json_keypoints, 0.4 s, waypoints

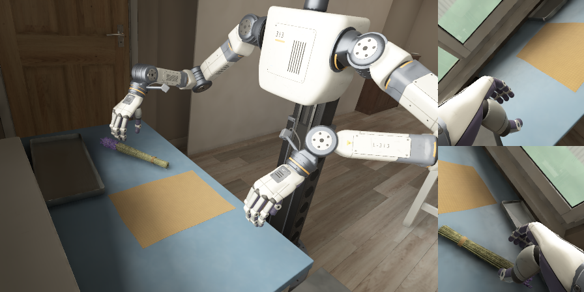R 528 -307 93, 0 0 -100, 89 46 0, 62, tips 15 8 125, 21 85 126, 4 85 125, -12 85 122, -27 85 110. L 424 253 99, 0 0 -100, -97 24 0, 48, tips 15 -16 124, 21 -78 125, 4 -78 125, -12 -79 122, -28 -81 109. Base. Camera 895 590 556, -59 -67 -45, -78 61 11
{"right": {"points": [527.8, -307.4, 212.9, 491.9, -326.2, 92.7, 564.5, -288.5, 93.0], "thumb": [14.6, 8.2, 124.7], "index": [21.0, 84.6, 125.8], "middle": [4.1, 85.4, 125.4], "ring": [-12.4, 85.4, 121.7], "little": [-26.6, 84.8, 110.4]}, "left": {"points": [423.4, 252.8, 219.1, 390.9, 260.9, 99.1, 456.4, 244.4, 99.2], "thumb": [14.8, -15.6, 124.3], "index": [21.0, -78.1, 125.2], "middle": [4.1, -78.2, 124.8], "ring": [-12.4, -78.8, 121.6], "little": [-28.0, -80.7, 108.9]}, "base": [0.0, 0.0, 0.000]}

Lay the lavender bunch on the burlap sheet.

{"right": {"points": [525.2, -306.5, 158.5, 493.0, -323.2, 38.4, 558.0, -289.4, 38.6], "thumb": [15.3, 12.0, 124.7], "index": [21.0, 81.6, 124.8], "middle": [4.1, 80.7, 125.5], "ring": [-12.4, 79.6, 121.7], "little": [-27.7, 82.6, 108.7]}, "left": {"points": [422.9, 252.7, 218.9, 390.9, 260.5, 98.8, 456.0, 244.7, 99.1], "thumb": [15.2, -14.6, 124.5], "index": [21.0, -78.3, 125.2], "middle": [4.1, -78.4, 124.9], "ring": [-12.5, -78.6, 121.6]}, "base": [0.0, 0.6, 0.000]}
